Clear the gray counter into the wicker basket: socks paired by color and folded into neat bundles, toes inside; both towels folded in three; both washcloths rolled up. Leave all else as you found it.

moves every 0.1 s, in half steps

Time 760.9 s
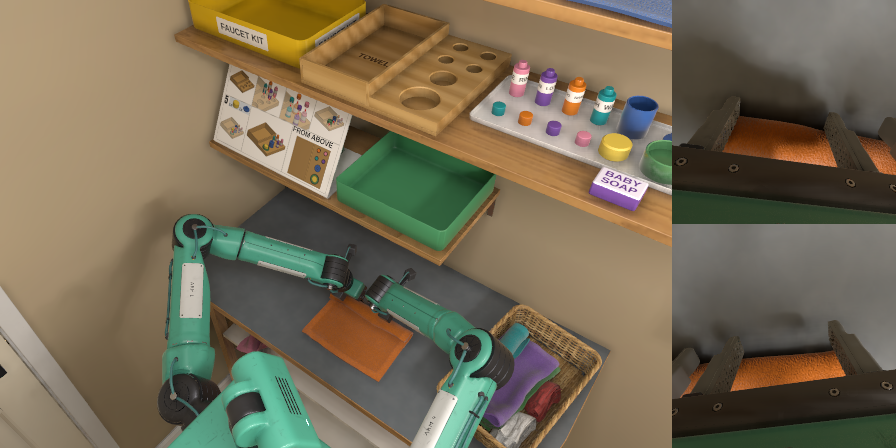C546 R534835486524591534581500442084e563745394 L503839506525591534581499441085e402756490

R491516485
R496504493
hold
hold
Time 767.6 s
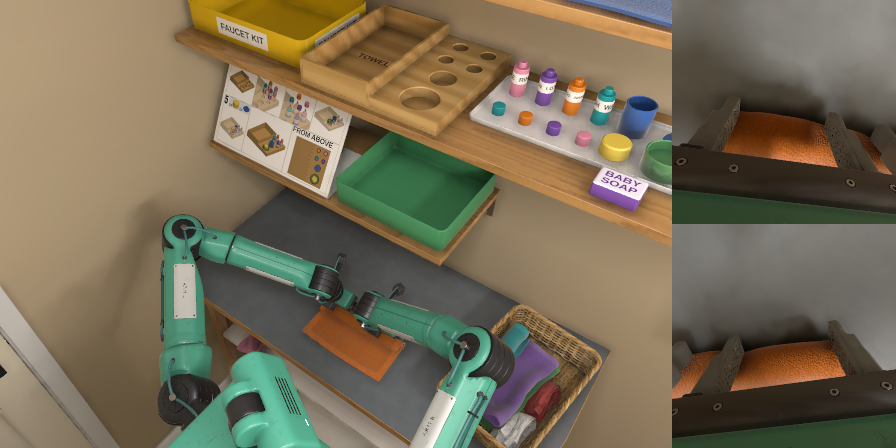C546 R525835475524591534581500442084e562740392 L496837496524591534581500442085e395755489

R485490478495500503500 L485490478495500503500
R485492478495500503500 L485490478495500503500
R485490478495500503500 L485490478495500503500
R484492475495500505500 L484492475495500505500e499490496
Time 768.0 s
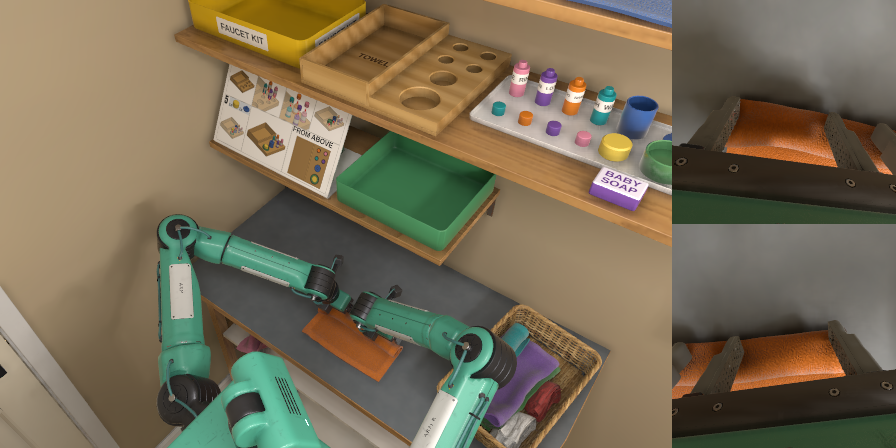C546 R522834470522593531581500442084e562738390 L492836492523593530581499442085e393754488

R484494475492500506500 L484494475494500507500
R485496478492500506500 L485496476492500506500
R485498478492500506500 L485498478490500506500
R485500478492500506500 L484500480493500504500
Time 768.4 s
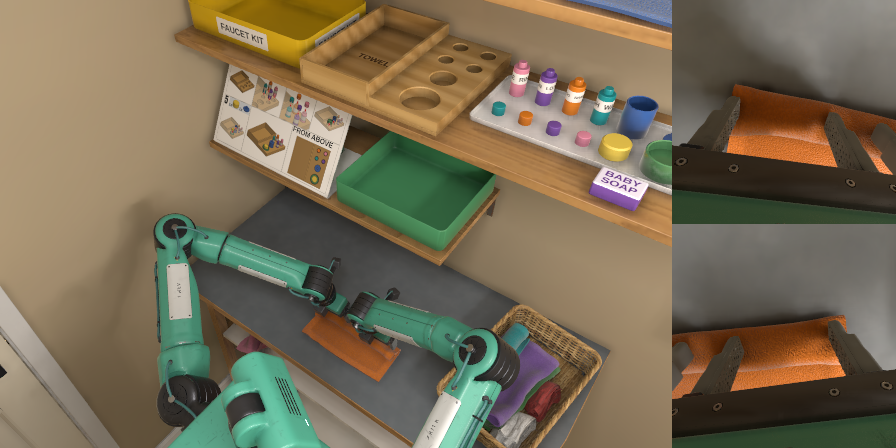C546 R519833466518595525581500442084e564738389 L489835487518595525581499442085e391753487

R488498483493500504500 L488500483495500505500
L495498488
R499500496
hold
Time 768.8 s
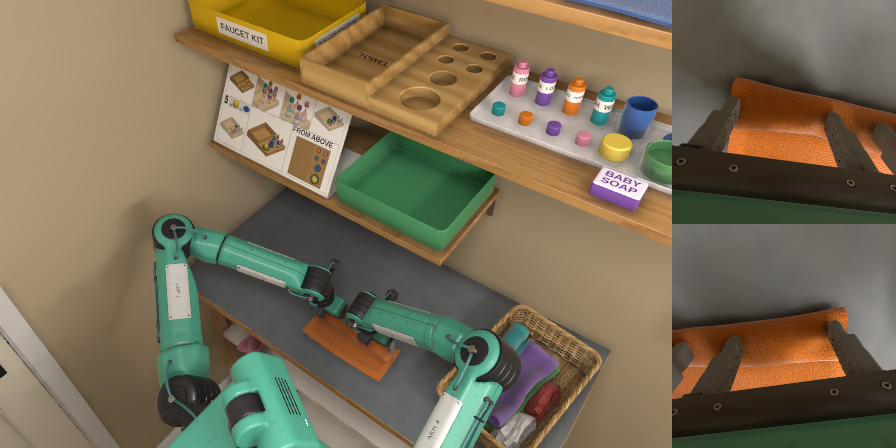C546 R517833464516596522581500442084e564739389 L487835485516596522581500442085e391753487

hold
R494498490500500502500 L494500490498500501500
R490498483497500503500 L490500483495500503500
R488498481495500503500e498498501 L486498480495500503500
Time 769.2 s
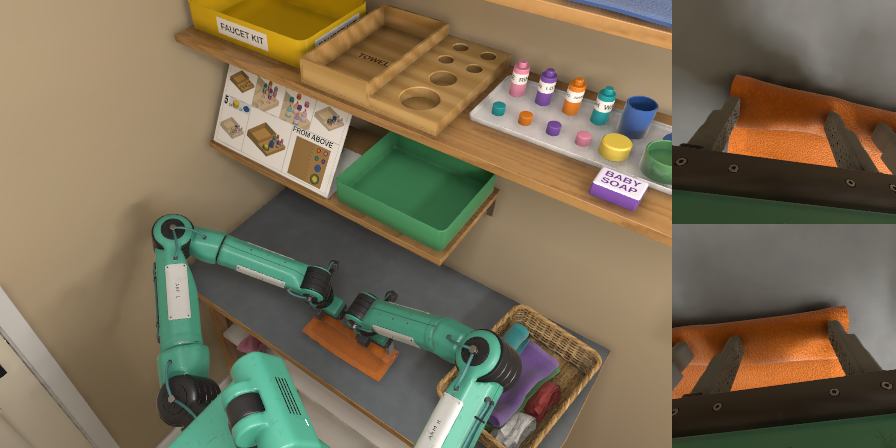C546 R516833462515597521581500442084e565739389 L486835484516597521581499442085e390753487

R488498481495500503500 L486498482497500503500
R488498483495500503500 L488500483495500503500
R488500483495500503500 L490500483495500505500
R493500488497500503500 L495498488
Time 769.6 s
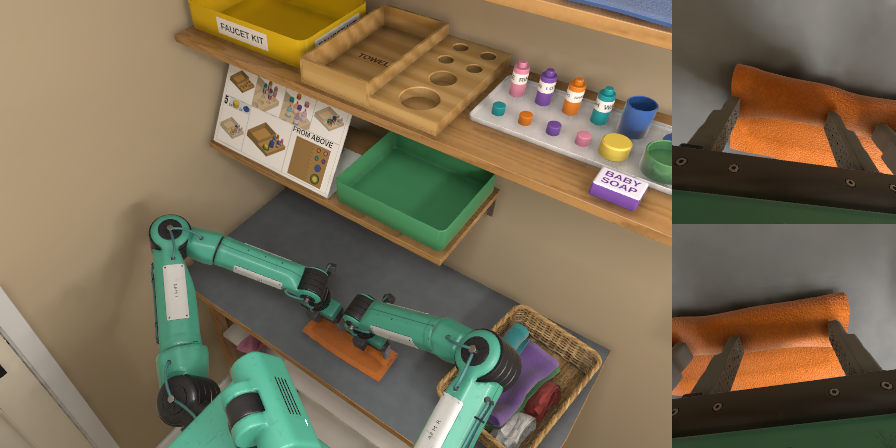C546 R513833458513598517581500442084e564738389 L483835480513598517581499442085e389753487

L498498493
hold
hold
L505480503503500497500
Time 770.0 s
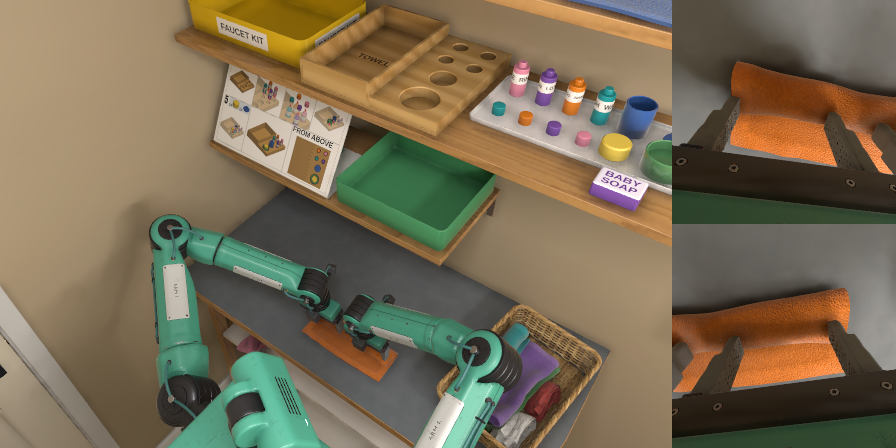C546 R513833458512598517581500442084e565739389 L483835480512598517581500442085e389753487

L511462513508500494500
L525466531515500491500e507486496
L539482549520500486500e518492500
L541508549520500484500e519506507
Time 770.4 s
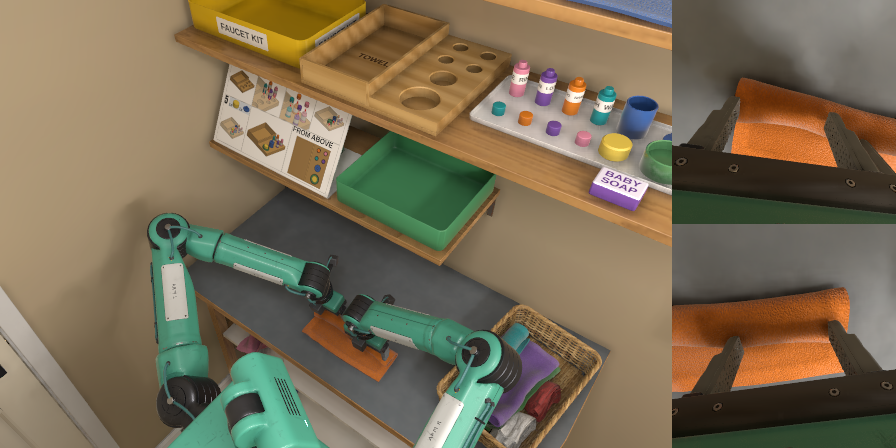C546 R513833458512598517581500442084e565739389 L488830487519595526581500442085e390751486

L532528539518500486500
L511536513512500493500
L496534491
L493520486
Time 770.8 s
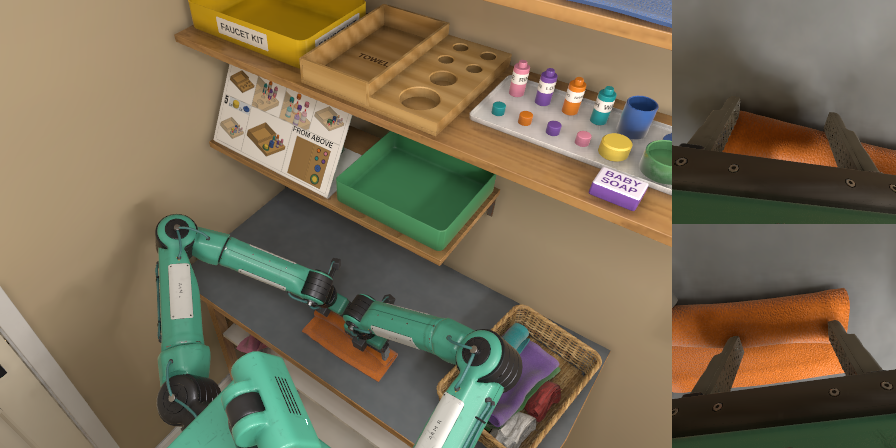C546 R513833458512598517581500442084e565739389 L492836491525591534581500442085e392754488

L496508493
hold
hold
R505480503503500497500
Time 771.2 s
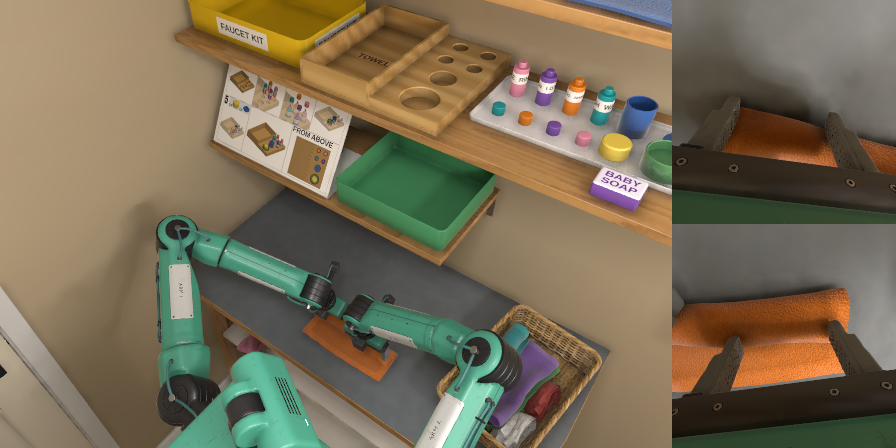C546 R513833458512598517581500442084e565739389 L491838490525591534581500442085e392755488

R513462514508500494500
R527466532515500489500
R540484547520500486500
R539510549520500486500e485500511
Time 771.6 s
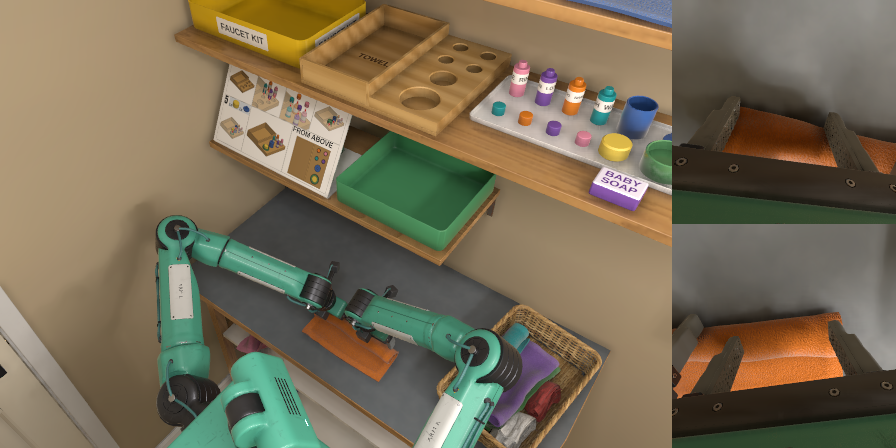C546 R517828463518595524581500442084e564735388 L491838490525591534581500442085e392755488

R530528538517500488500
R509536513512500493500
R494534490505500497500
R493522486
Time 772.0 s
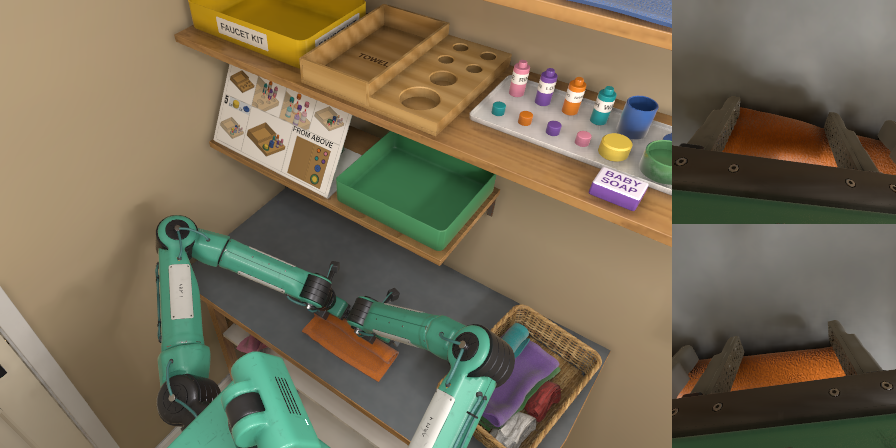C546 R521835469524591534581500442084e561737391 L491838490525591534581500442085e392755488

hold
hold
hold
R496498491 L496496491
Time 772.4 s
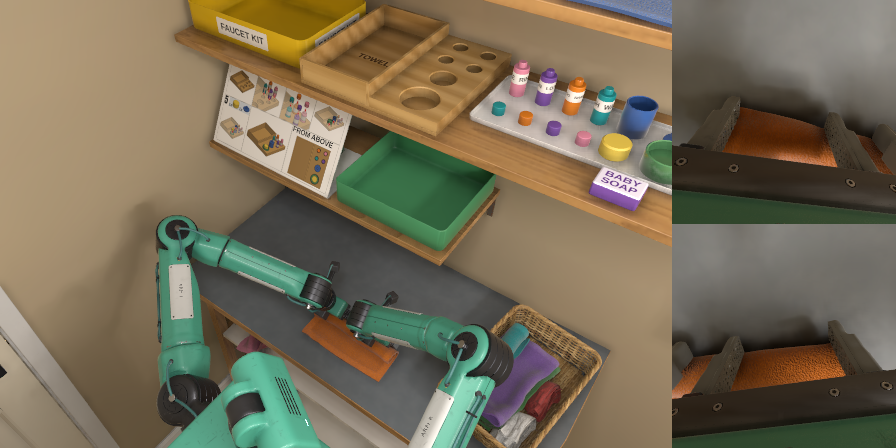C546 R521836469524591534581500442084e561737391 L491838490525591534581500442085e392755488

R491496485 L493494486
R488492483 L490492483
R486488480498500501500 L486490482498500501500
R486488480 L484488480
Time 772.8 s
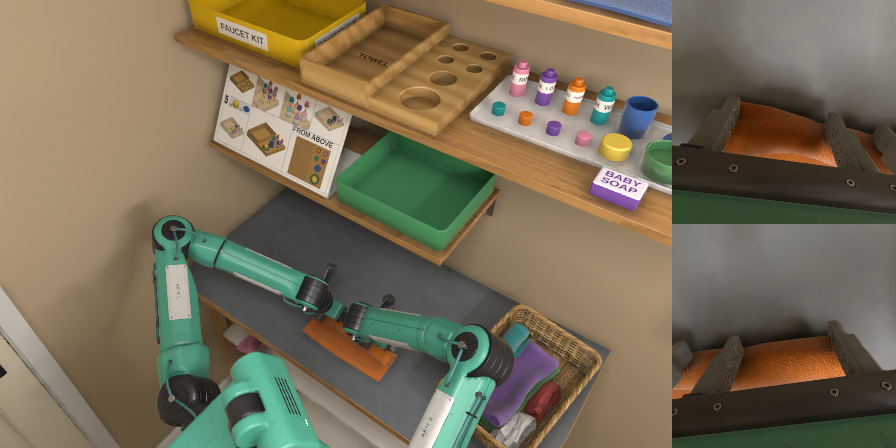C546 R518834465524591533581500441084e560736390 L488836487524591533581500442085e390755488

R486488480498500501500 L485488478497500503500
R485488478495500503500 L485490478495500503500
R485490476495500505500 L485490478495500503500
R485492478495500505500 L485492478495500505500e499490496
